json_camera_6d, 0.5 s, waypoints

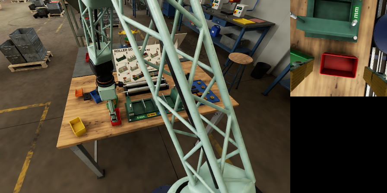R -201 94 824, 0 71 71, 24 69 -69, 134. Base. Head -15 45. Camera 738, 0 -71 -71
{"arm": {"position": [-0.201, 0.094, 0.824], "rotation": [0.971, -0.170, 0.166, 0.238, 0.688, -0.686], "gripper": 0.134}, "base": [0.000, 0.000, 0.000], "head": [-0.261, 0.785]}

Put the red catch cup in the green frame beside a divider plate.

{"arm": {"position": [-0.172, 0.086, 0.825], "rotation": [0.972, -0.168, 0.167, 0.237, 0.688, -0.686], "gripper": 0.124}, "base": [0.000, 0.000, 0.000], "head": [-0.262, 0.785]}
